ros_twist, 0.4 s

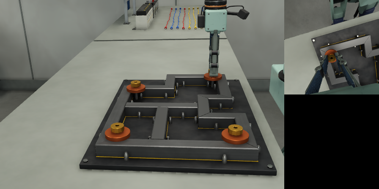R 240 -240 927, 0 0 -100, 1 100 0, 29. Base. Camera 318 793 1251, 13 -92 -37, -99 -13 -5

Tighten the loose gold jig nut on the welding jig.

twist: {linear: {x: -0.002, y: -0.001, z: -0.001}, angular: {x: 0.00, y: 0.00, z: -2.11}}
gripper: {position: 0.000}
cmd_vel: {linear: {x: 0.000, y: 0.000}, angular: {z: 0.000}}
